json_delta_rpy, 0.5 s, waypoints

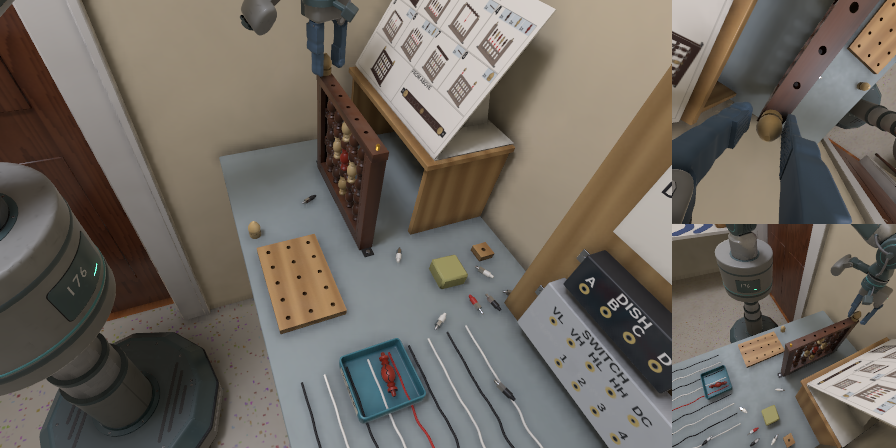R 614 401 294, 0 0 -100, -81 -58 0, 40. Camera 591 -421 690, 6 67 -74, 100 -6 4

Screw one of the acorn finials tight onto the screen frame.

{"arm": {"position": {"x": 15.7, "y": -6.4, "z": 0.1}, "rotation": {"roll": 0.3, "pitch": 0.3, "yaw": 59.5}}}
